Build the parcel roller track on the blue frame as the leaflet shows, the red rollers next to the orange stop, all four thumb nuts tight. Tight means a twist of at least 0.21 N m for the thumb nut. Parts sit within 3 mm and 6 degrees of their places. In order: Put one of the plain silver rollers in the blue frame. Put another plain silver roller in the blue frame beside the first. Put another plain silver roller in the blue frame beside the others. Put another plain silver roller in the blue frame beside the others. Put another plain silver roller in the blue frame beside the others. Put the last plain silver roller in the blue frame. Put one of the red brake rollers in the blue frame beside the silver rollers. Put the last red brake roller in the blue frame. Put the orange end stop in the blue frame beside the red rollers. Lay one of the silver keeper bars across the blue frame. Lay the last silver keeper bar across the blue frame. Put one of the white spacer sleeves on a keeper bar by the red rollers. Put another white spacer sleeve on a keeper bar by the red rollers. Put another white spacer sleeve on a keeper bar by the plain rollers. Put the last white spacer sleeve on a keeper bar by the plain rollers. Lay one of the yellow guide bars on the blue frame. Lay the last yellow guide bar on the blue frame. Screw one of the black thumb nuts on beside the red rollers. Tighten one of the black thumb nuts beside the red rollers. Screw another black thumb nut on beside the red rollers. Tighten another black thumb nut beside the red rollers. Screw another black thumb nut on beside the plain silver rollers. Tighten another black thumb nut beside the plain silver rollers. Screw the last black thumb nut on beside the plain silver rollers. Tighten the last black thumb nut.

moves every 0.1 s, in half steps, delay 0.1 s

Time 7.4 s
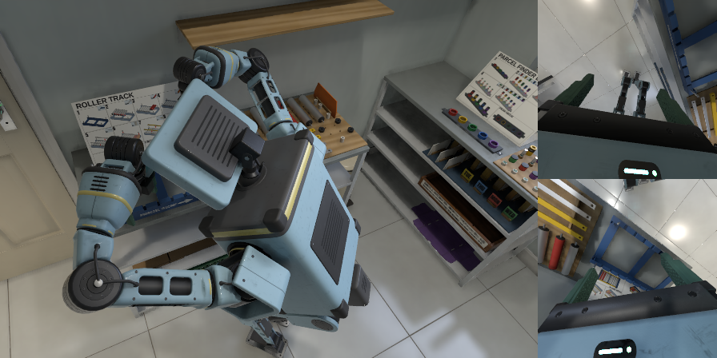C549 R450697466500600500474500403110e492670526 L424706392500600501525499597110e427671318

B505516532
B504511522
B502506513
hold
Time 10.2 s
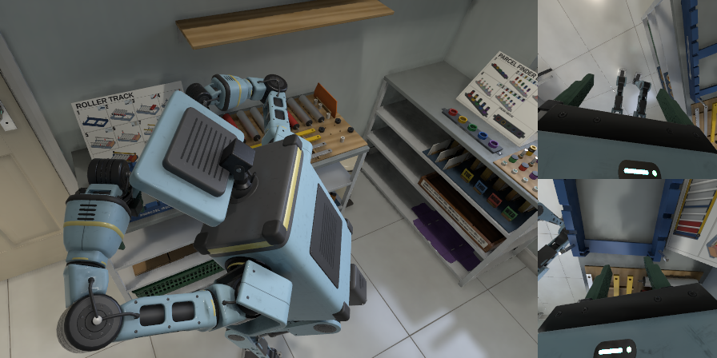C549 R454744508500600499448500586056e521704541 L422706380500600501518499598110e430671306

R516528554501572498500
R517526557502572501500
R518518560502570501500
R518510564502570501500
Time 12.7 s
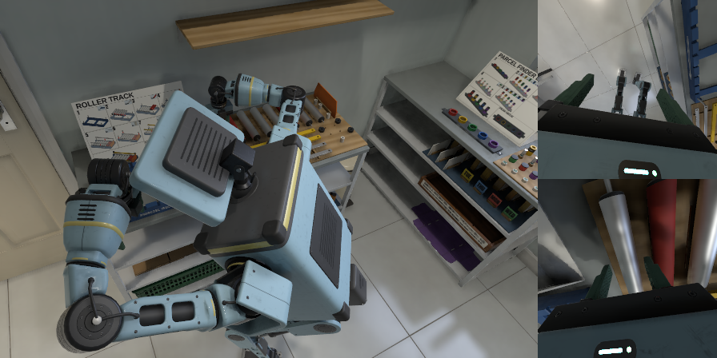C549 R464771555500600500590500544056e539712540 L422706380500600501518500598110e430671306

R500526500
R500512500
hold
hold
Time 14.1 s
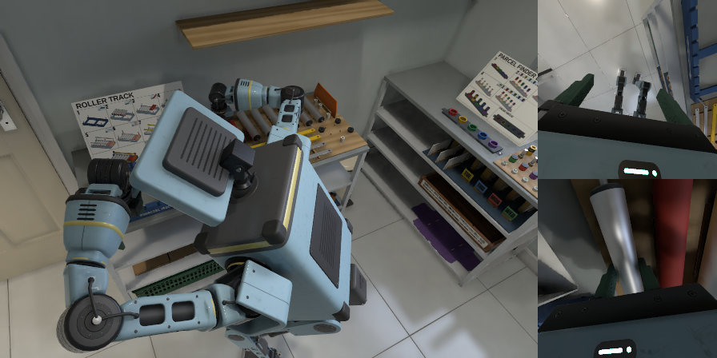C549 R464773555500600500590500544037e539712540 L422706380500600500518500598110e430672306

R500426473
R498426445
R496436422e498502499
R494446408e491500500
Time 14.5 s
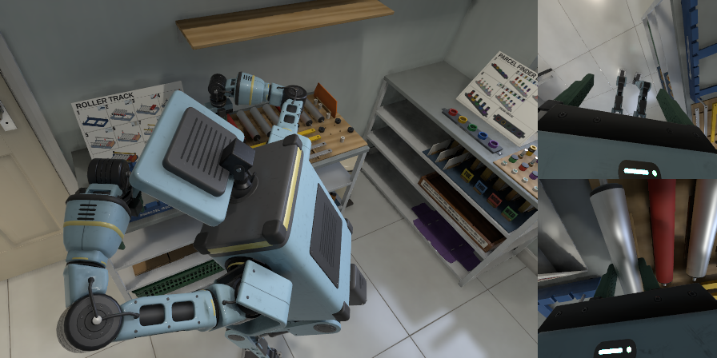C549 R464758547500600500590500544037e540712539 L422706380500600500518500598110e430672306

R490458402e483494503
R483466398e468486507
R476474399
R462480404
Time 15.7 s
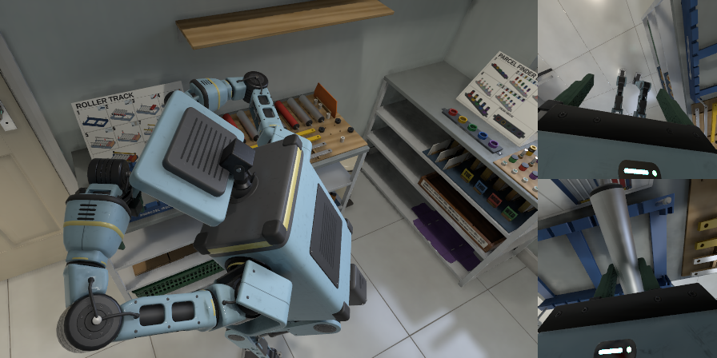C549 R428746493500600500590500544037e492697535 L422706380500600500518500598110e430671306

R407500444502502501500e406480452
R409502444e409480444
R407502444
R407502444499500502500
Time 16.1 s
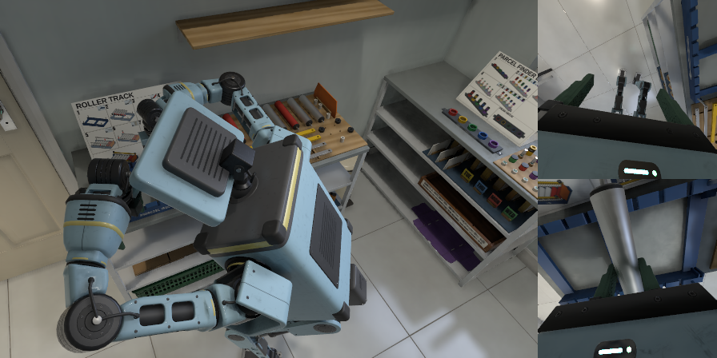C549 R411747482501600501590499543037e472694523 L422706380500600500518500598110e430672306

R409504444
R409504444
R409506444
R411508445
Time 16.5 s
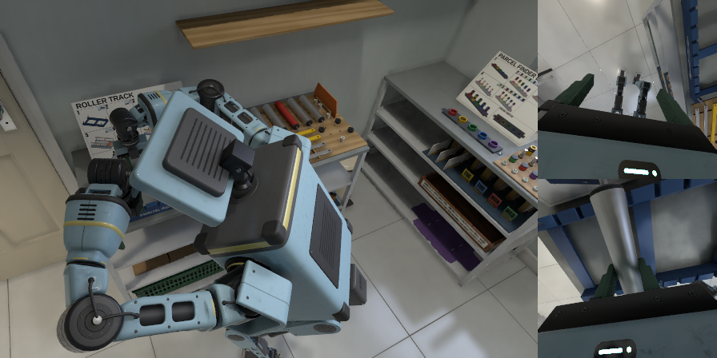C549 R392748470501600500590499544037e456695507 L422706380500600500518500598110e430672306

R416512448
R432512458
R446510469
R463510480
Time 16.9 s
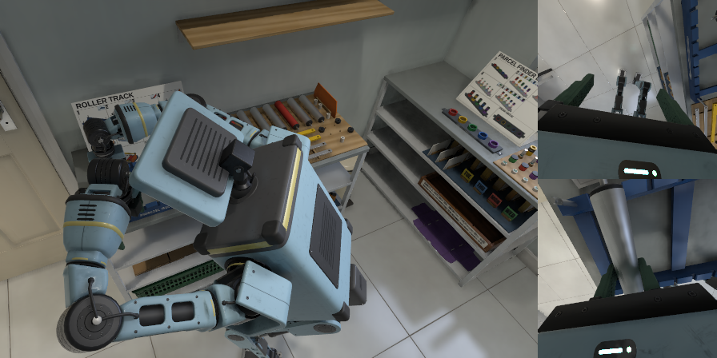C549 R374751458501600500590499544037e445698489 L422706380500600500518500598110e430672306

R477510489
R487506496
R494502499
hold
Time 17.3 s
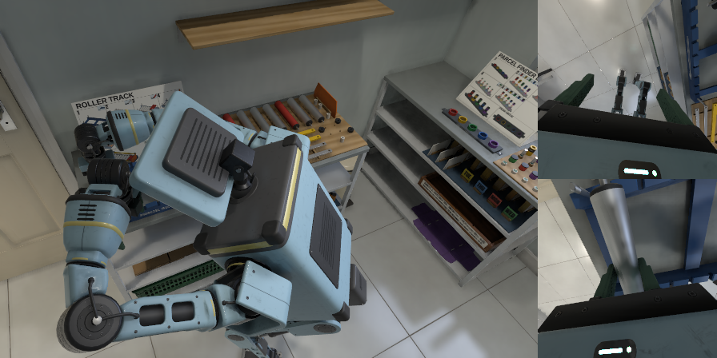C549 R371753456500600500590500543037e443699484 L422706380500600500518500598110e430672306

hold
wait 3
R501498503
hold
R502498501
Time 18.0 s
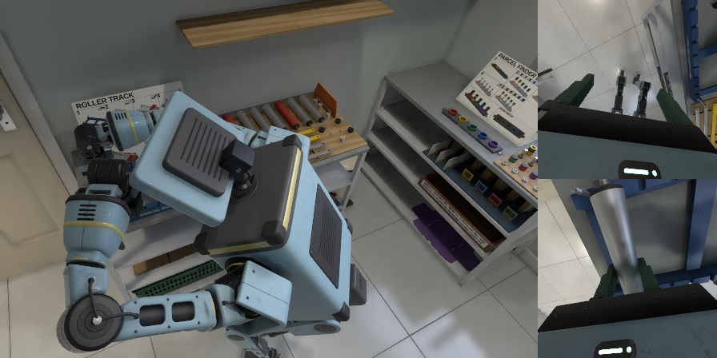C549 R371753457500600500590500543037e443699484 L422706380500600501518500598110e430672306

hold
hold
R499514497
R500532496
R500544496
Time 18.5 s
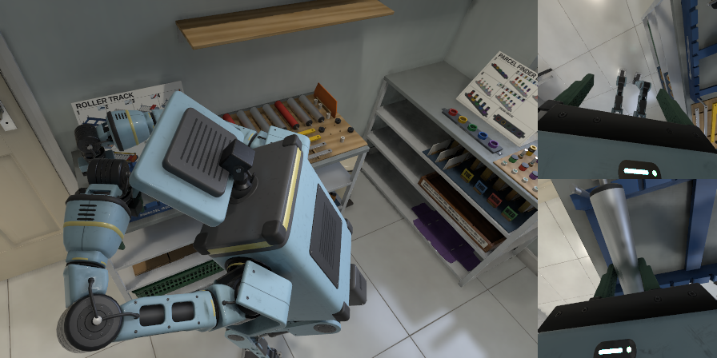C549 R371757456500600500590500544037e443701484 L422706380500600501518499598110e430672306

R499544497
R501542498
R501538498
R500528500
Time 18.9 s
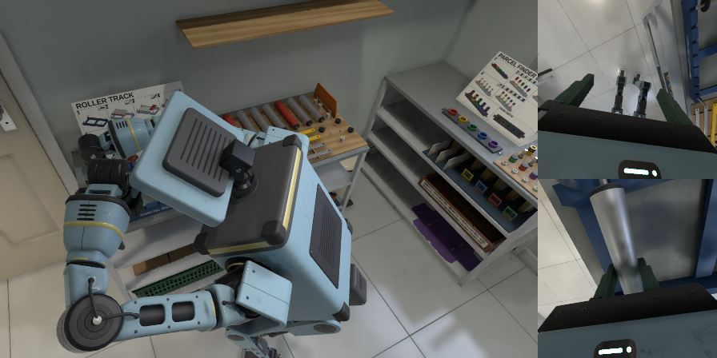C549 R371765456500600500590500544037e443706484 L422706380500600501518500598110e430672306

R500518500
R500508500
R500504500
R500500500
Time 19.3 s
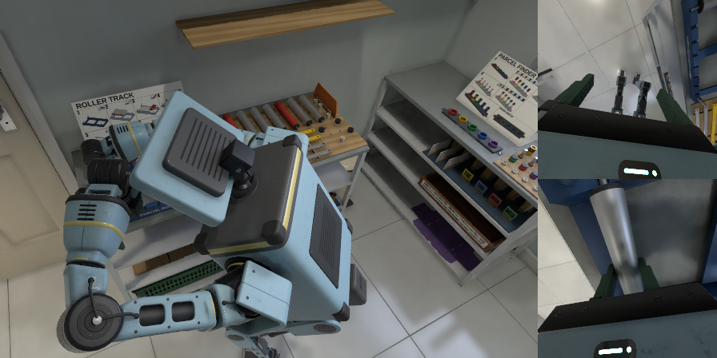C549 R371769456500600500590500543037e443708484 L422706380500600501518500598110e430672306

hold
hold
R500500500500500500510
R500500500500500500506
hold
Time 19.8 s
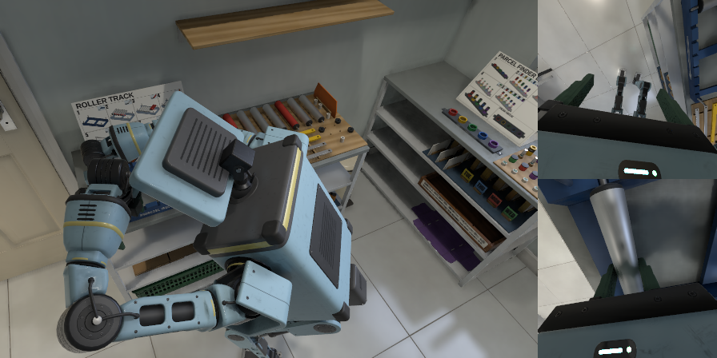C549 R371769456500600500590500543046e442708484 L422706380500600501518500598110e430672306

hold
R500490500
R500472500
R506452505
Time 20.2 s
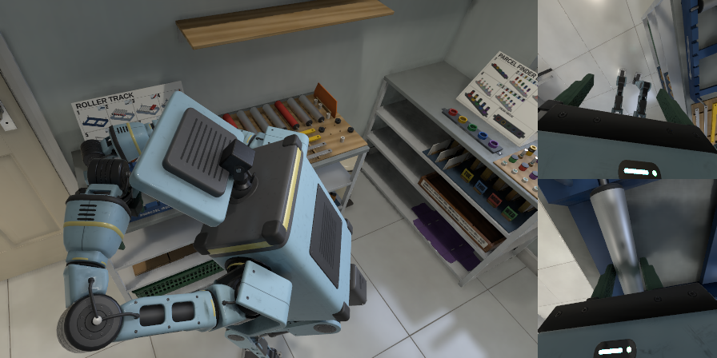C549 R371767456500600500590500544043e443706484 L422706380500600501518500598110e430672306

R517440515
R536444531500500500513e528458556
R558458550
R574472563500500500500
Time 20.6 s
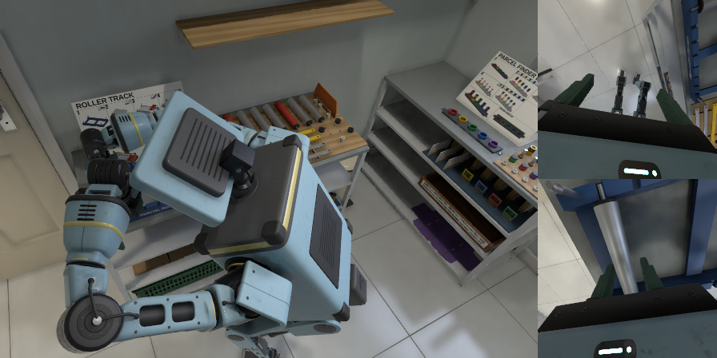C549 R376756460500600500590500544056e448698496 L422706380500600501518499598110e430671306

R580480568
R580482568
R582486569
R583490567
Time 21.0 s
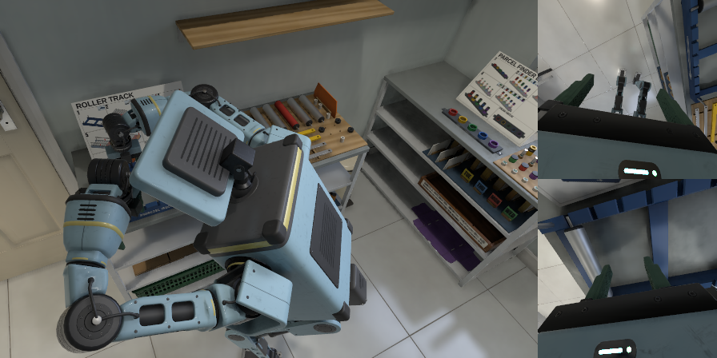C549 R395751477499600500590501544056e463696515 L422706380500600501518499598110e430671306

R582492569
R582492569
R582494569e586500556
R582496569
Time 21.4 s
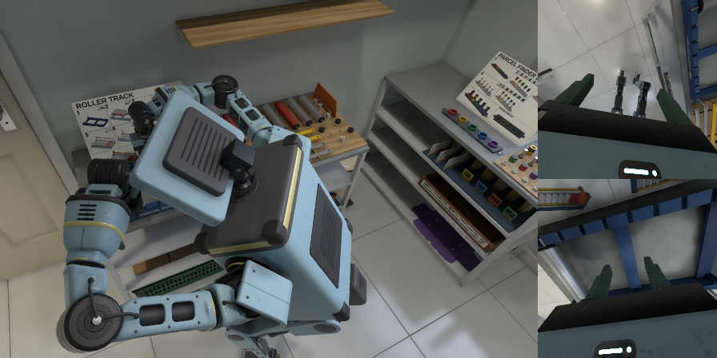C549 R411750490499600500590501544056e481696529 L422706380500600501518499598110e430672306

R582496569
R580496568
R583500567
R582500569
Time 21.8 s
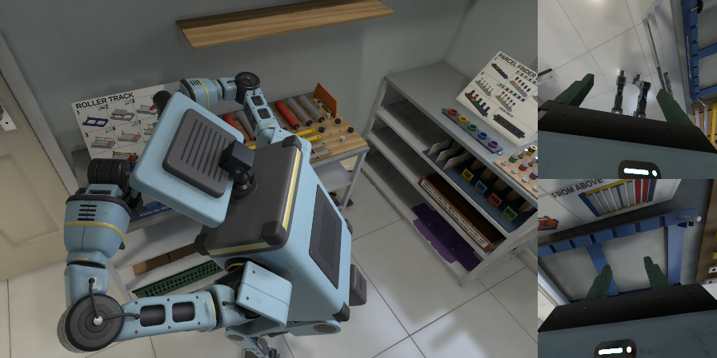C549 R430749506499600500590501544056e501700538 L422706380500600501518499598110e430672306

R580500568e595520520
R580500568
R580502568
R579504570
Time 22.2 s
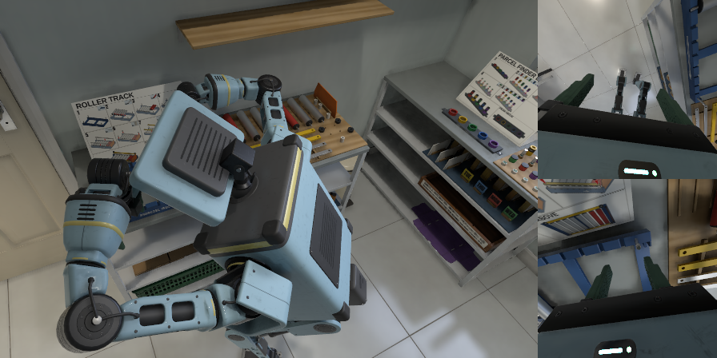C549 R445749519499600500590501544056e522705541 L422706380500600501518499598110e430672306

R578502572
R577504571500498500500
R576506573
R575506574e567532482
